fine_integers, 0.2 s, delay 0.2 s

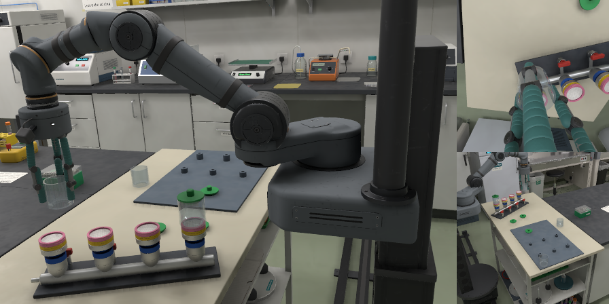R 641 162 188, 1 1 -100, -57 -82 -1, 55. Base. Camera -37 913 564, 32 -90 -31, -95 -31 -6
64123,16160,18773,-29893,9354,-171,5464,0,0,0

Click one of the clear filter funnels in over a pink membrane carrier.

61062,23298,19346,-29881,9358,-20,4788,-3,-1,0
